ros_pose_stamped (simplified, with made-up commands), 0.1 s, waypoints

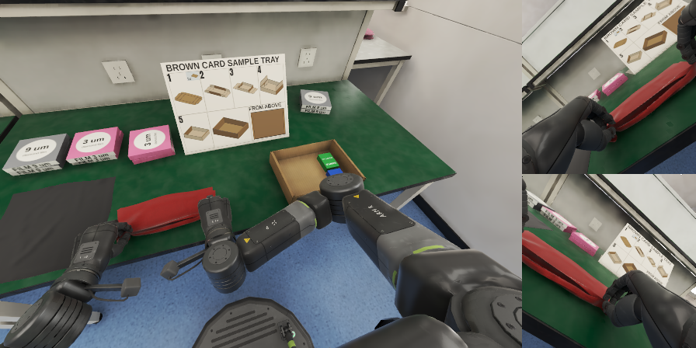R 433 18 22, 48 2 -88, 88 3 48, 0, tips 17 47 121, 21 60 125, 5 57 124, -12 55 122, -27 57 109. L 425 238 22, 47 -3 -88, -88 6 -48, 0, tips 17 -47 122, 22 -59 126, 4 -53 124, -13 -50 122, -28 -52 110. Base. Head -17 43. Camera 146 -23 536, 59 -22 -78, -29 -95 5
right_pose: {position: {x: 0.4328, y: 0.0178, z: 0.0216}, orientation: {x: 0.673, y: 0.696, z: 0.179, w: 0.173}}
right_gripper: {position: 0.0000}
right_thumb: {thumb_x: 0.0172, thumb_y: 0.0468, thumb_z: 0.1206}
right_index: {index_x: 0.0211, index_y: 0.0604, index_z: 0.1251}
right_middle: {middle_x: 0.0045, middle_y: 0.0567, middle_z: 0.1240}
right_ring: {ring_x: -0.0123, ring_y: 0.0545, ring_z: 0.1216}
right_little: {little_x: -0.0271, little_y: 0.0567, little_z: 0.1094}
left_pose: {position: {x: 0.4249, y: 0.2376, z: 0.0218}, orientation: {x: -0.662, y: 0.709, z: -0.179, w: 0.167}}
left_gripper: {position: 0.0000}
left_thumb: {thumb_x: 0.0169, thumb_y: -0.0471, thumb_z: 0.1217}
left_index: {index_x: 0.0224, index_y: -0.0589, index_z: 0.1261}
left_middle: {middle_x: 0.0038, middle_y: -0.0530, middle_z: 0.1236}
left_ring: {ring_x: -0.0125, ring_y: -0.0504, ring_z: 0.1216}
left_little: {little_x: -0.0277, little_y: -0.0525, little_z: 0.1095}
base: {forward: 0.0000, left: 0.0000, turn_left: 0.000}
head: {pan: -0.301, tilt: 0.750}

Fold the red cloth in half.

right_pose: {position: {x: 0.4332, y: 0.0172, z: 0.0217}, orientation: {x: 0.684, y: 0.701, z: 0.145, w: 0.142}}
right_thumb: {thumb_x: 0.0158, thumb_y: 0.0388, thumb_z: 0.1222}
right_index: {index_x: 0.0210, index_y: 0.0585, index_z: 0.1241}
right_middle: {middle_x: 0.0045, middle_y: 0.0597, middle_z: 0.1245}
right_ring: {ring_x: -0.0123, ring_y: 0.0611, ring_z: 0.1216}
right_little: {little_x: -0.0276, little_y: 0.0618, little_z: 0.1094}
left_pose: {position: {x: 0.4257, y: 0.2363, z: 0.0219}, orientation: {x: -0.669, y: 0.716, z: -0.149, w: 0.135}}
left_thumb: {thumb_x: 0.0154, thumb_y: -0.0400, thumb_z: 0.1222}
left_index: {index_x: 0.0209, index_y: -0.0569, index_z: 0.1241}
left_middle: {middle_x: 0.0039, middle_y: -0.0580, middle_z: 0.1242}
left_ring: {ring_x: -0.0125, ring_y: -0.0581, ring_z: 0.1216}
left_little: {little_x: -0.0277, little_y: -0.0607, little_z: 0.1095}
head: {pan: -0.303, tilt: 0.750}
